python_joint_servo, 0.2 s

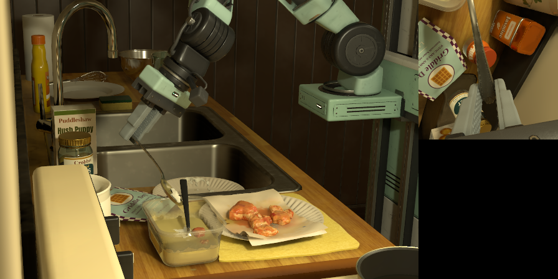R joints 8 44 54 109 -95 51 157, 765 113 295, 61 -4 -79, 67 57 48, 18. Torso joints 772. Camera 959 1308 639, -26 -92 -28, -96 27 2
arm.servo_j([0.140, 0.769, 0.937, 1.905, -1.655, 0.887, 2.741])
arm.gripper.move(0.018)
torso.move(0.772)

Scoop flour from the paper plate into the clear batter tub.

arm.servo_j([0.045, 0.728, 0.895, 1.980, -1.867, 0.999, 2.859])
arm.gripper.move(0.000)
torso.move(0.774)
